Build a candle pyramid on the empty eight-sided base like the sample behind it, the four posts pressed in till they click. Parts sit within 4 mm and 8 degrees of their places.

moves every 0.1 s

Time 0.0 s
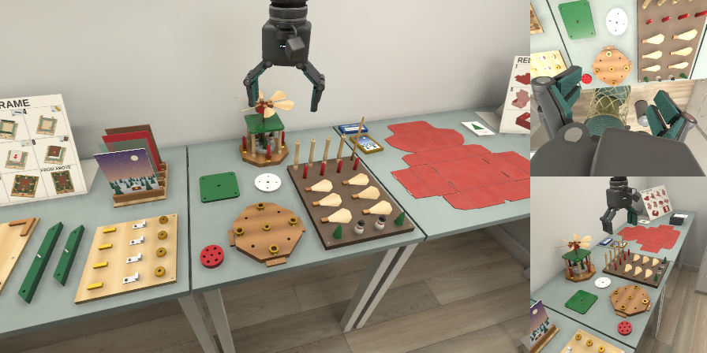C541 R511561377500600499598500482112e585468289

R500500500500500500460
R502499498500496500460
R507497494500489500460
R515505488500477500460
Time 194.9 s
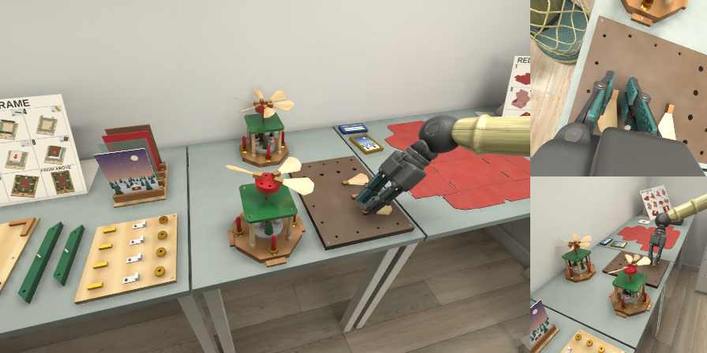C541 R571629370447584486477501597024e662532286

R500512500
R500508500
R499505500
R499503500
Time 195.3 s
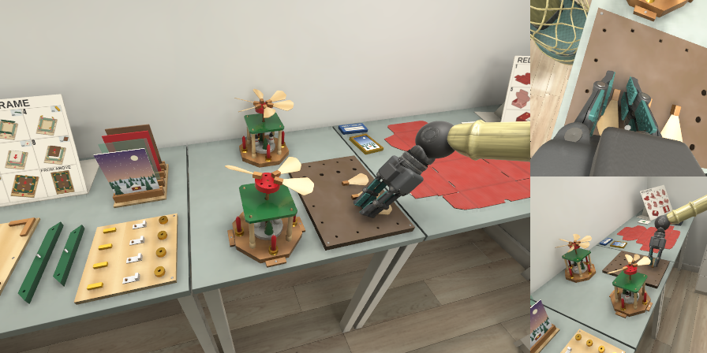C541 R571632370447584486477501597024e662533287

hold
R500499500500499500485
hold
R499500500500500500500
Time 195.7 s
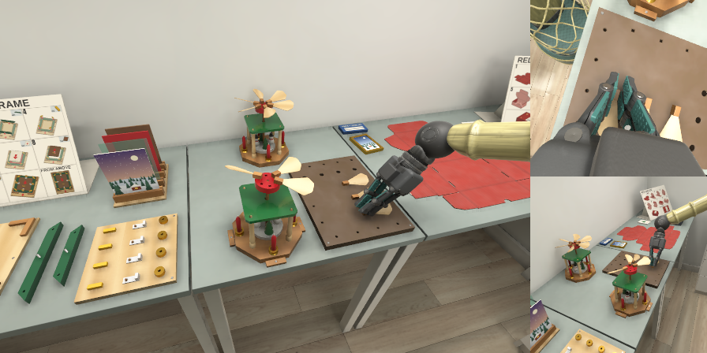C541 R571632370447584486476501597012e662533287

hold
hold
hold
R499492500
R499483499
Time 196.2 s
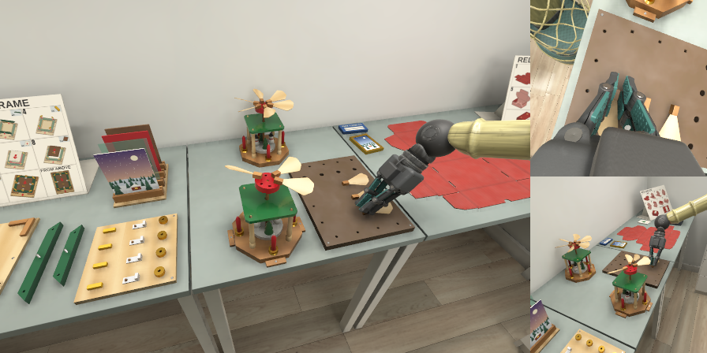C541 R571630370447584486476501597012e662533287

R497471499500502500500
R493461499500506500500
R485451497500515500500e500475478
R477447495500524500500
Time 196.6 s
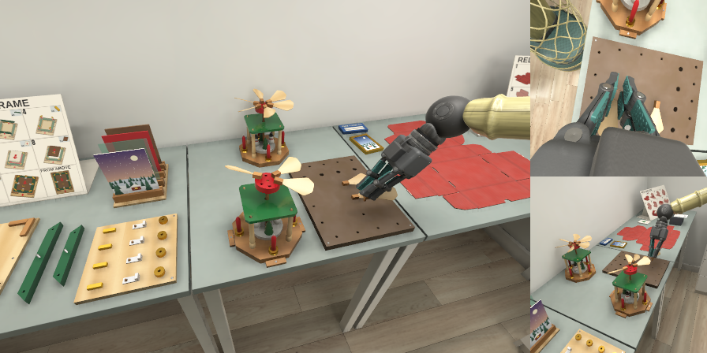C541 R566612369446584495492501600012e661525280

R471451494500529501500
R468458495500531501500
R468465495500532500500
R469470495501532500500
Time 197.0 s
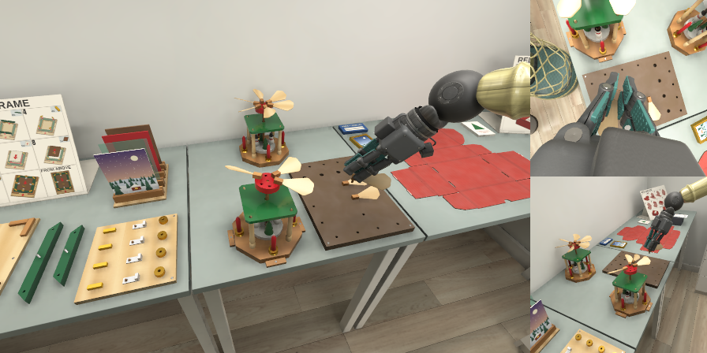C541 R553595367449584520538501593012e653504270

R469473494501531500500e446431480
R471477494500529500500e441437482
R474482495500527500500e438444484
R476485495500526501500e432448485
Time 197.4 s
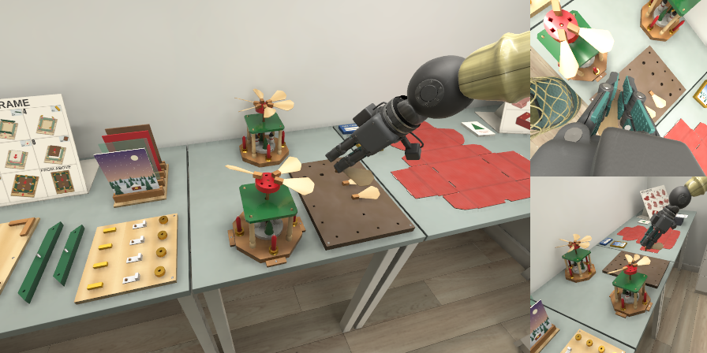C541 R541586365462584540573500569012e629476262

R477486495500524501500e425451483
R479488496500521500500e428459484
R482491497500518500500e435469486
R485493497500516500500e439475486
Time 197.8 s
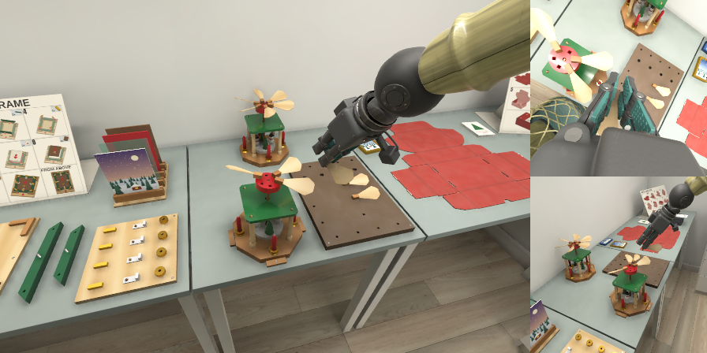C541 R533582363476584549590500544012e598459256

R486493496500516500500e450482488
R484493496500516500500e470491494
R483493496500518500500e482496499
R481493497500520500500e480496501
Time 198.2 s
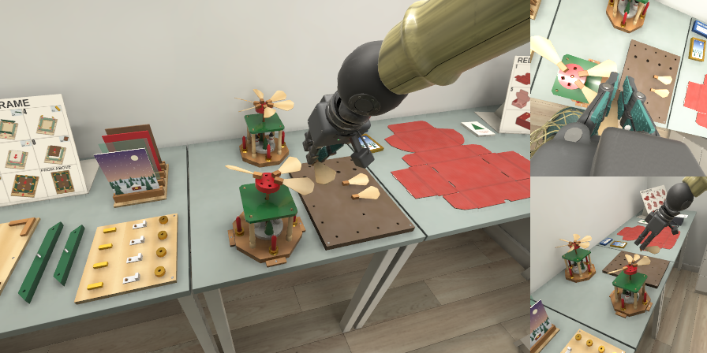C541 R526579362490584554598500519012e582454253

R478492496501522501500e475496503
R476493495501524501500e471496504
R472494494500530500500e461497509
R465496492499538500500e455501521
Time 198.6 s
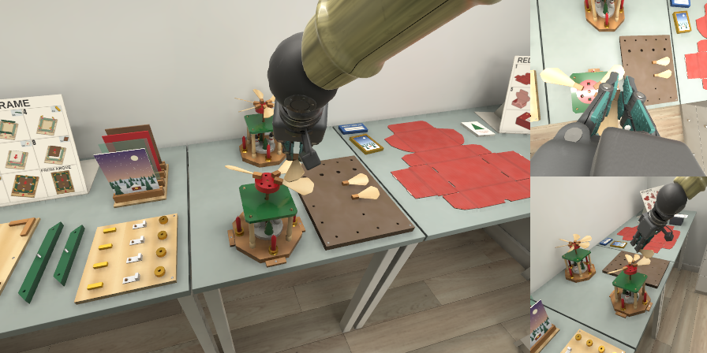C541 R515576360512583554598500479012e569452255

R458501490500543500500e456507536
R458508490500543500500e461514550
R468515492500534500500e472517551
R481520495500522500500e484516543
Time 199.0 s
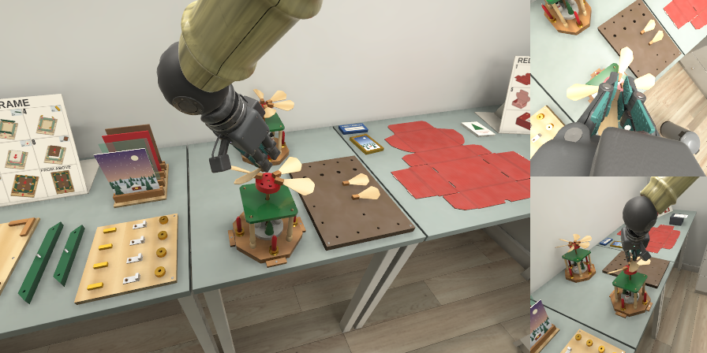C541 R500580355539583540572499431012e553456272

R491518497500511501500e495513530
R497511499e504509520
R500506500e509507514
Re510506513
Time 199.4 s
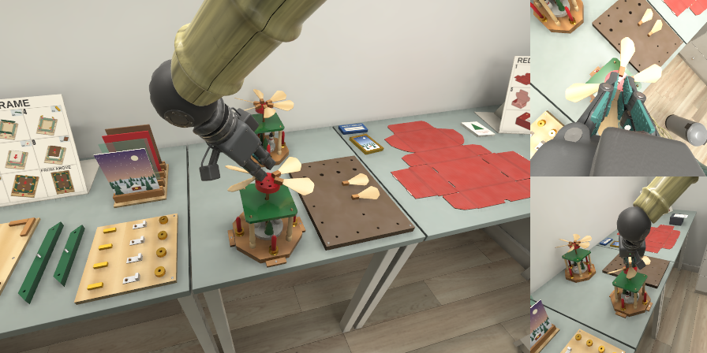C541 R499584355541583538568500426012e553461282

R500501500e508504509
Re505503506
R500501500
hold
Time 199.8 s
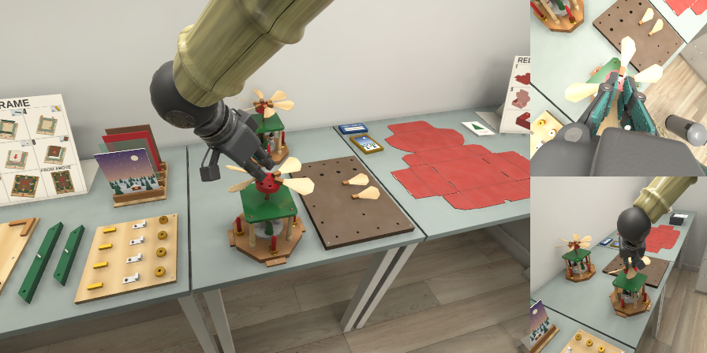C541 R499585355541583538568500426012e556462285

hold
R500501499500501499500
R501503499501502499500
R500504499
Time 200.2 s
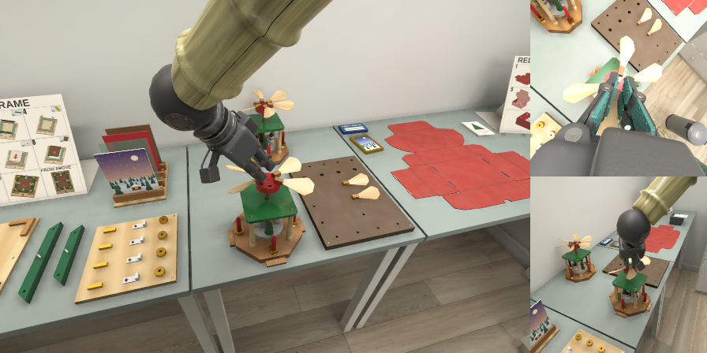C541 R499585355542582538566500425012e554462284

R500504500
R500504500
R499504500
R498504499500499499500
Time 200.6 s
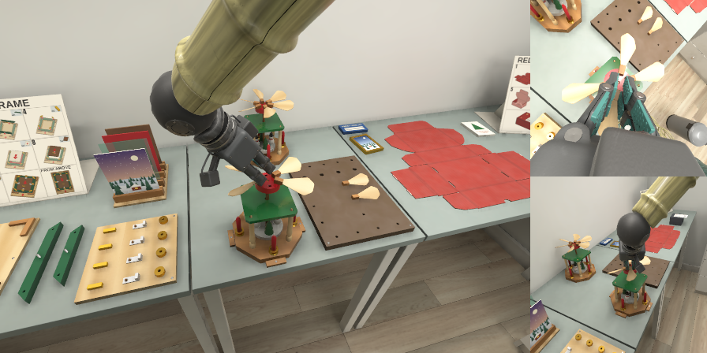C541 R499587355542582538567500425012e553462285

R498505499
R499506499500499500500
R500507499
R500504500499500501500
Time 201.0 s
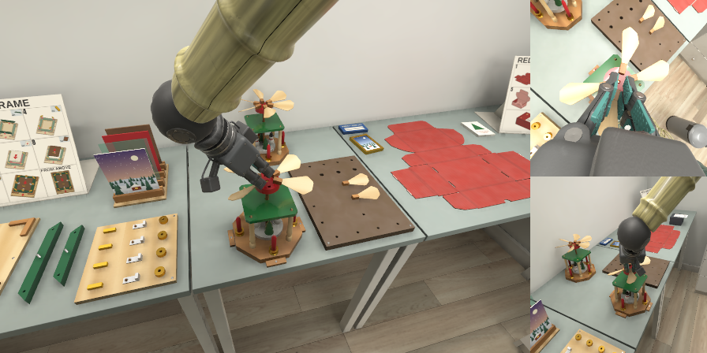C541 R499590355542582538567499426012e551462286

R500501500499500501500
R501499501499500501500
R501499500499500501500
R500499500499500501500
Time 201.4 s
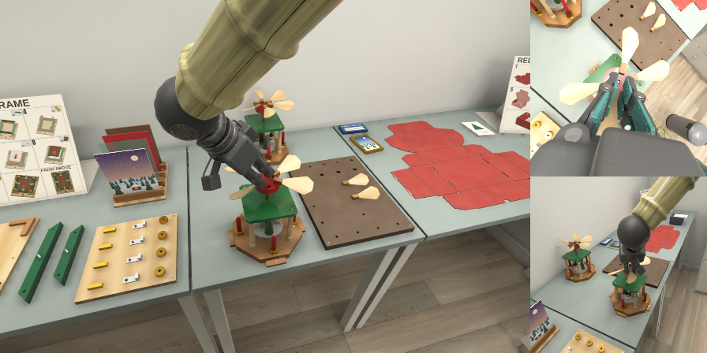C541 R499590355541584537567499426012e553463286

hold
hold
R500500500
R500500500500500500508
hold
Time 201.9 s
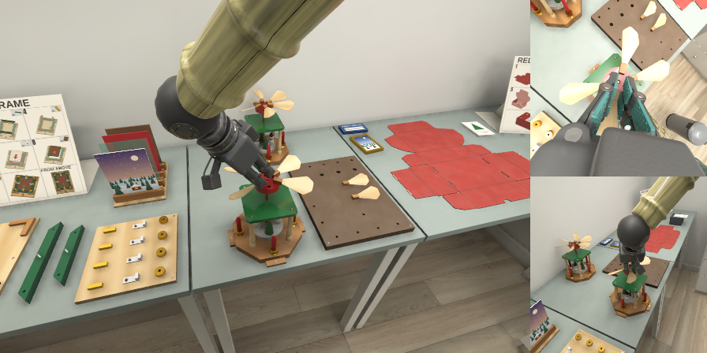C541 R499590355541584536567499426012e553463287

hold
hold
hold
hold
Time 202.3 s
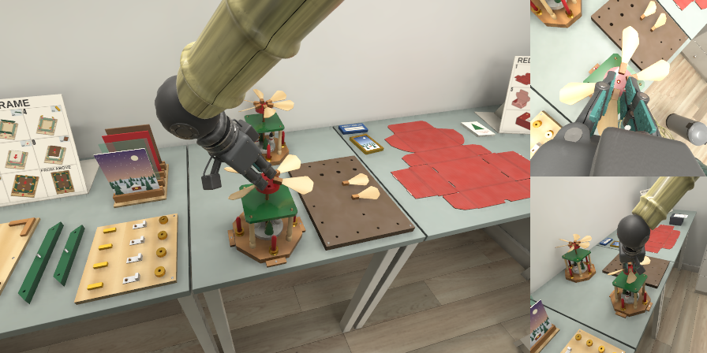C541 R499590355541584536567499426020e553463287

hold
hold
R500495500e505500500
R500486500e509498496
R507478503500492500504e524495490
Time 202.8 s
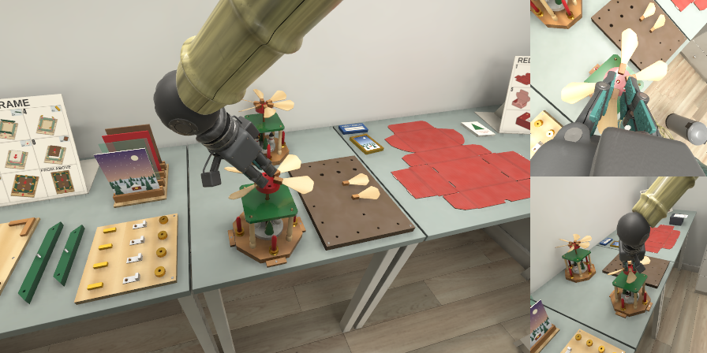C541 R499587355541584536568499426020e555462286

R518474508500480500500e547495486
R528479513500471500500
R533491516500466500500e568504486
R533500516500464500500e575512491
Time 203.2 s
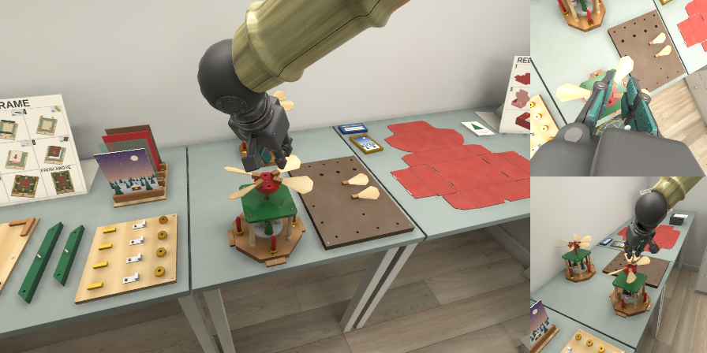C541 R509579360524584549591499457024e579462280

R531504515501463500500e579520495
R532507515501464500500e569519490
R532510514500466500500e565524491
R528510513500468500500e568534498
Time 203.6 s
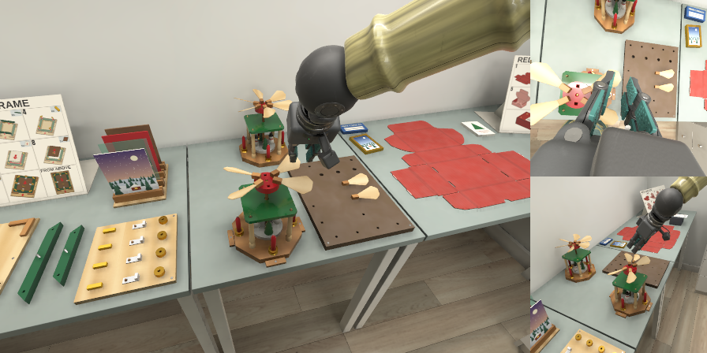C541 R523582367495584554600500510024e610471277

R527512513500469500500e569544502
R527513513500471500500e566550503
R525513511500472500500e560553504
R523513510500473500500e554555505
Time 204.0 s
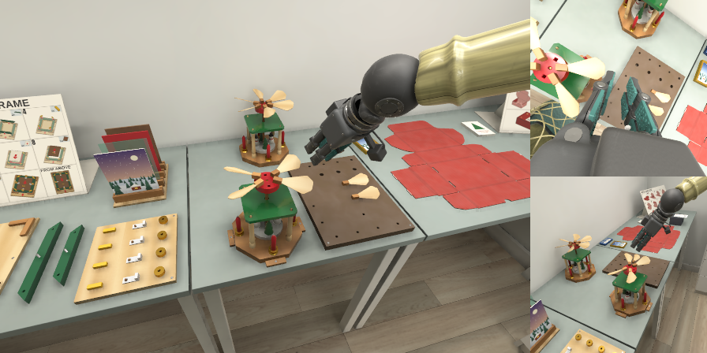C541 R534587372472584547586500551024e638492278

R523514511500473500500e549558505
R524516511501473500500e543560506
R524517511501473500500e537559507
R524518510500473499500e529555508
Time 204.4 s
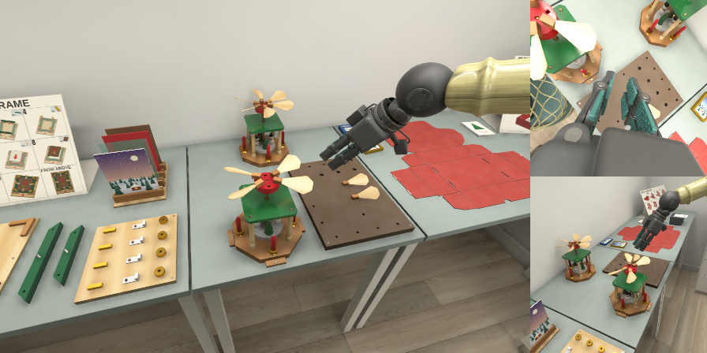C541 R544594376455583532559500581024e657517280

R524521511500472499500
R526525512500469500500
R528528512500468500500
R529534513500467500500
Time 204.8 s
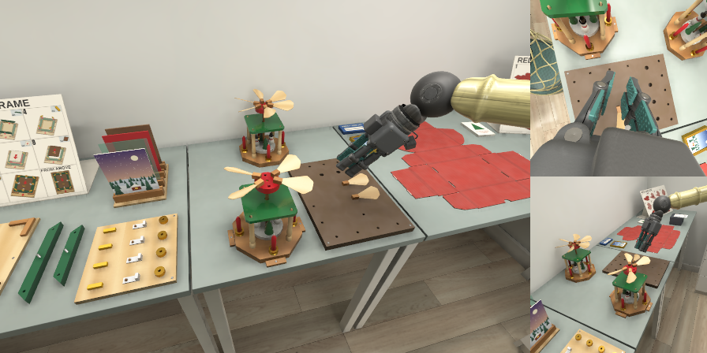C541 R556604381446584509519501598024e664537286

R529543513500466500500e499539524
R525546511500472499500e495528523
R515540507501483499500e494516517
R506526502501491499500
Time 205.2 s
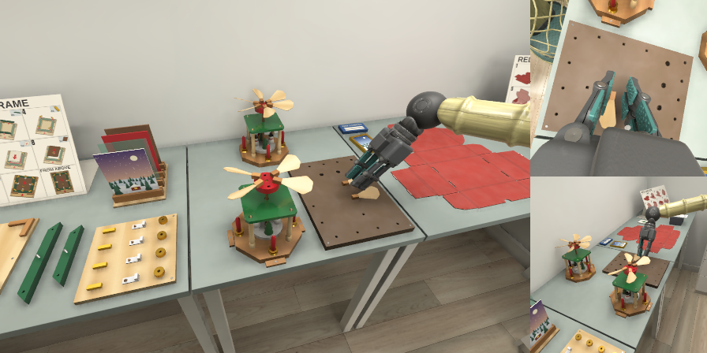C541 R566622385446583488479501598024e663550294

R501516500
R500508500
R500504500
R499501500
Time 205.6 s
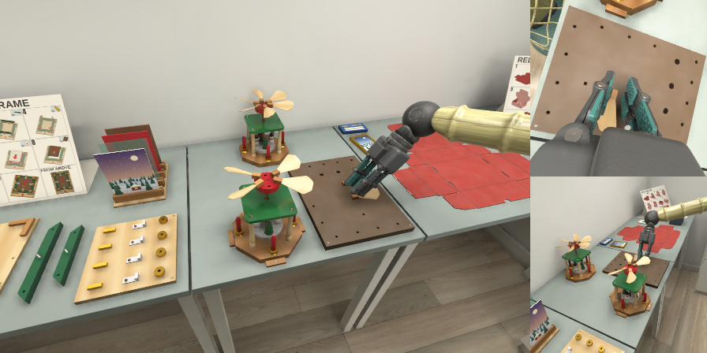C541 R567627386447584486476501597024e662551296

hold
hold
hold
R500506499
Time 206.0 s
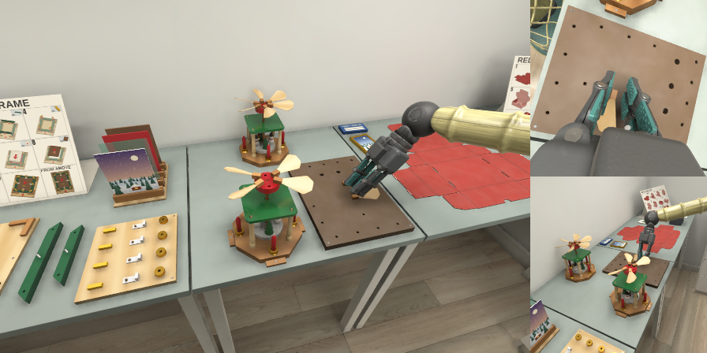C541 R567627386447584487476501597024e662551296

R500513498
R500513499
R500508500
R500504500
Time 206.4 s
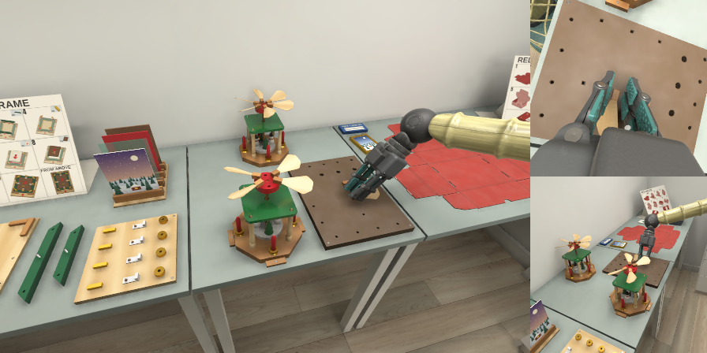C541 R567632385447584487476501597024e662553297

hold
hold
R499500500500500500485
hold
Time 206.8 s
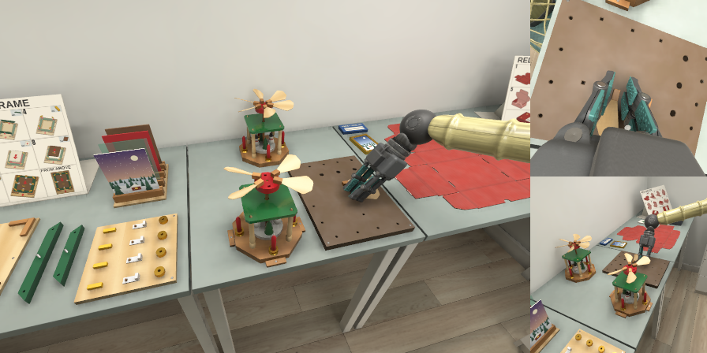C541 R567632385447584487476501597023e662553297

hold
hold
hold
hold
R500492500
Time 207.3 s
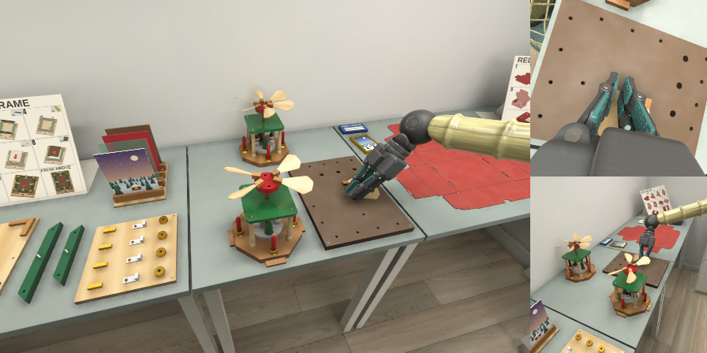C541 R567632385447584487476501597012e662553297

R499482500
R498469499500499500500
R495459498500497500500e499486496
R487450496500492500500e494483502
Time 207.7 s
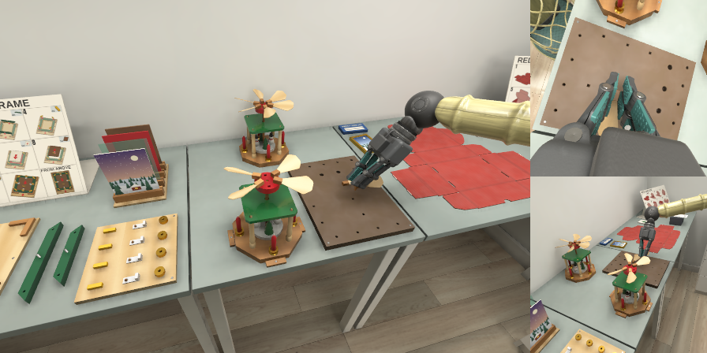C541 R566618385447584485473500596012e662548295

R478445493500486500500e487478509
R468446489500480500500e479478519
R460450487500474500500e473480526
R454457485499470500500e465481534
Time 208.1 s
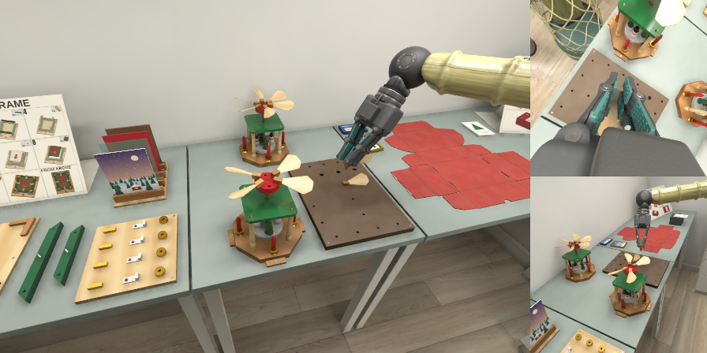C541 R552595380455584470444500583012e654539302

R450462484499467500500e459483538
R446468482499464500500
R443473481499463500500
R441479481499461501500
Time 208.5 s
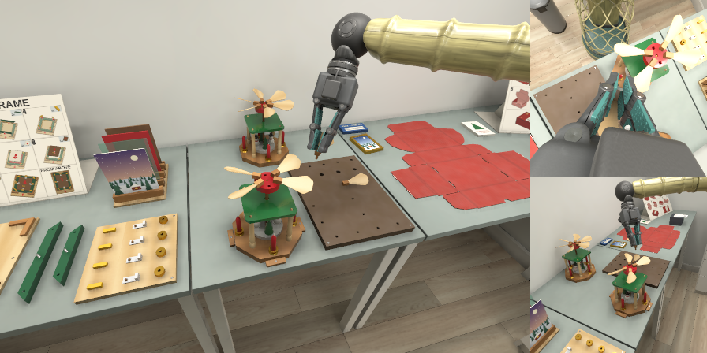C541 R529582373477584450410500543012e635531319

R441485481499461501500e439493541
R442493481499461500500
R446501483499464500500e434485529
R460509487499473500500e448484517
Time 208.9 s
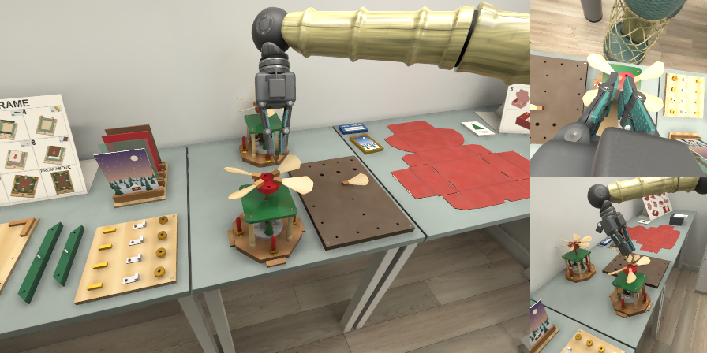C541 R505580365506583444401500488012e608527334

R476514492500484500500e467488508
R491514497500493500500e484492502
R498509499e493492499
R500505500e499495498
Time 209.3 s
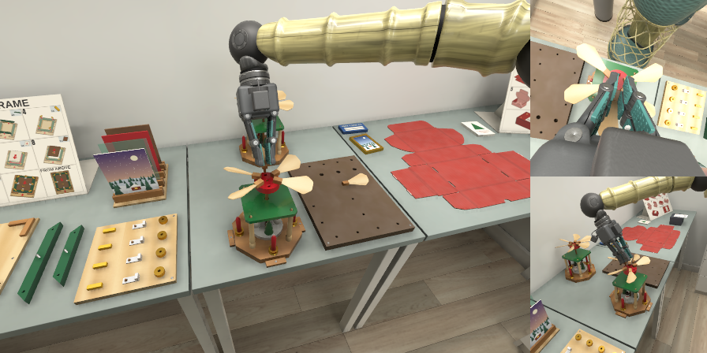C541 R501585364512583445402500478012e598523336

R500502500
hold
R500500500
hold
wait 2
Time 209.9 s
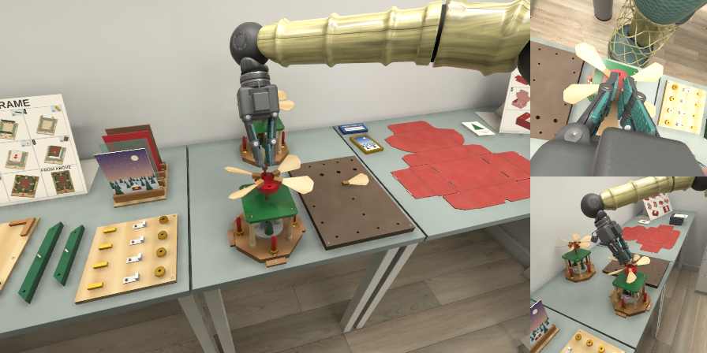C541 R501585364512583445402500479012e598522336

R501501500
R501502501
R501503501
R500504500
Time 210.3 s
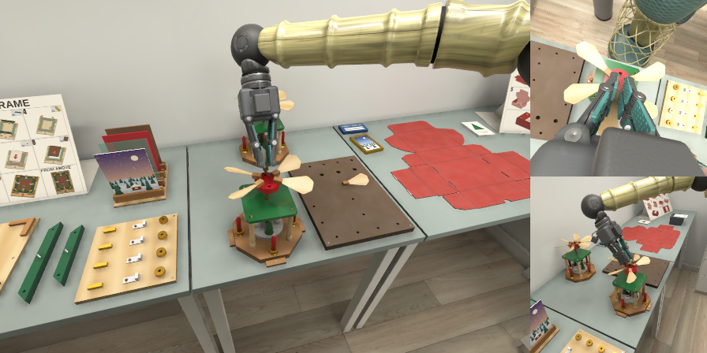C541 R502586364512583445402500479012e598523336

R500504499
R500504499501500500500
R499504499
R499505499500499500500
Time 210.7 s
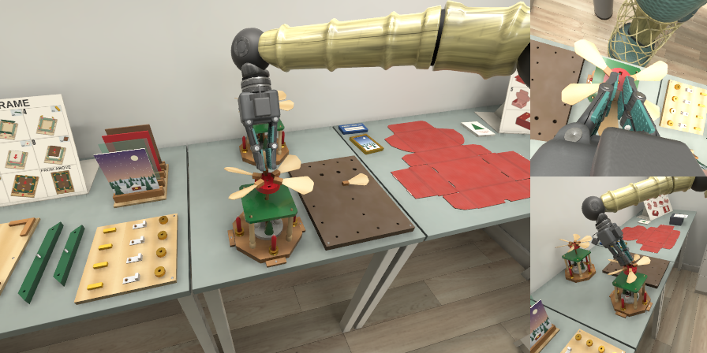C541 R502588364512583446402500479012e598523336

R499505500
R499505500
R500503500
hold
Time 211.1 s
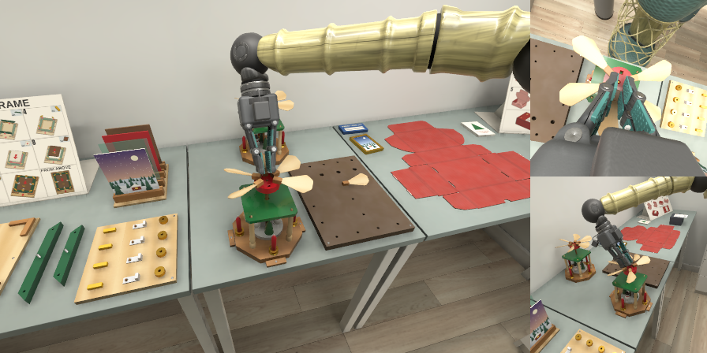C541 R502590364512583446402500478012e598524337

R500500500
hold
hold
R500500500500500500508
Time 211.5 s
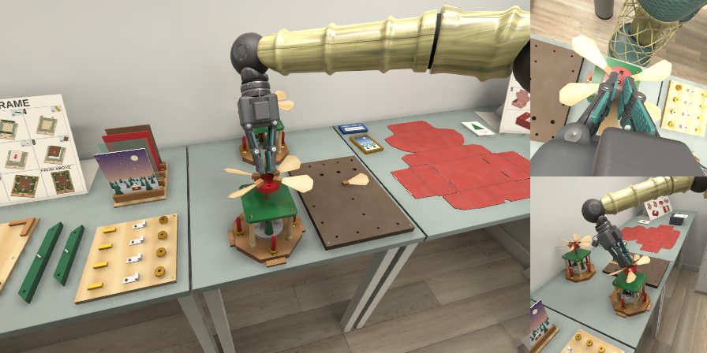C541 R502590364512583446402500478012e598524337

hold
hold
hold
R500495499
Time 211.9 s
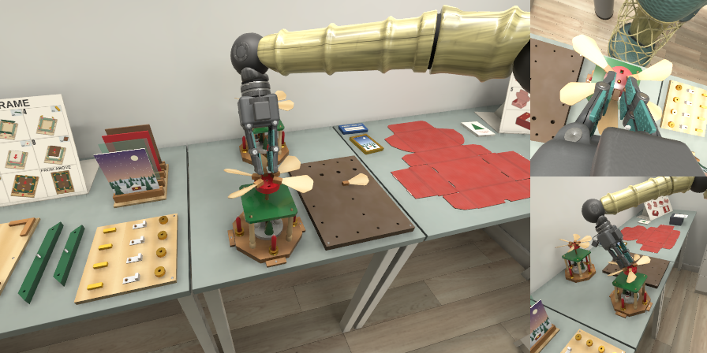C541 R502590364512583445402500478020e598524337

R500487499
R505479503500504500504
R514474508500511500500
R528479516500520501500
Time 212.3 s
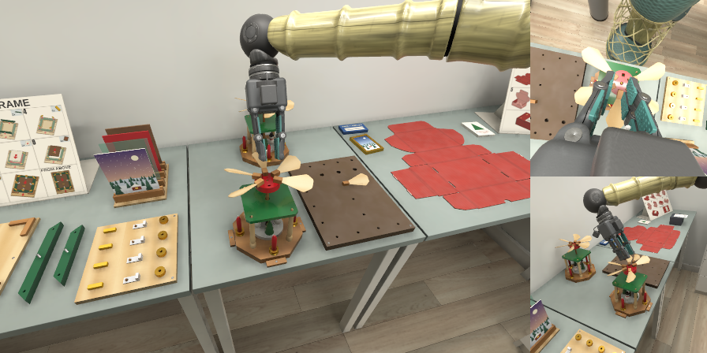C541 R506581366506583445401500489024e601520334

R542491524501530501500
R551505529500536500500e552507477
R552515530500537500500e552513476
R550522531500536500500
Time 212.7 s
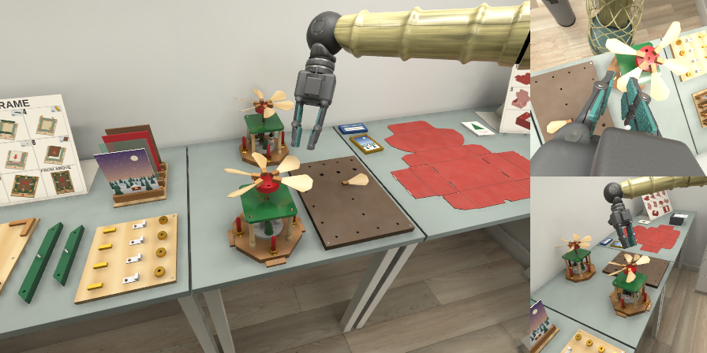C541 R527584378478583449409500540024e621522324

R548526530500536500500
R547529528501534500500
R546534527501533499500
R543538526501531499500
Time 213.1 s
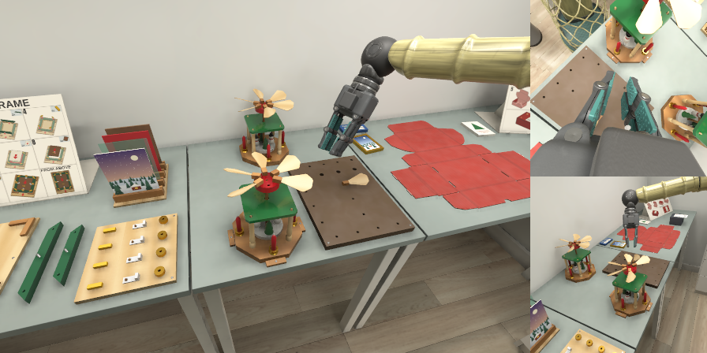C541 R547598391456583466440501580024e638528314

R540542525501529500500e529519482
R535545521501526500500e525521486
R530549517500521499500e518520491
R520544512500515499500
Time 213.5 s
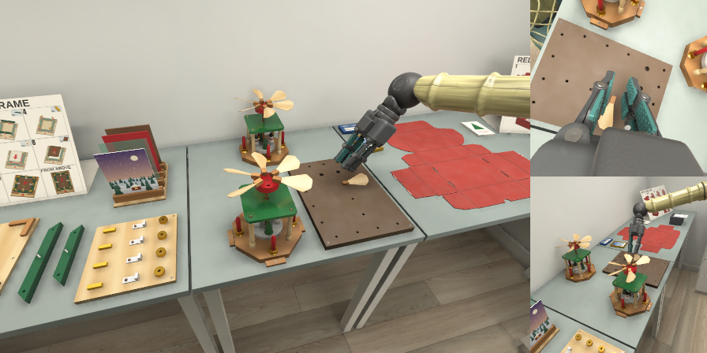C541 R562618399447583483472501596024e648536308

R509535507501508499500
R503523503501503499500
R500513501
R499506500
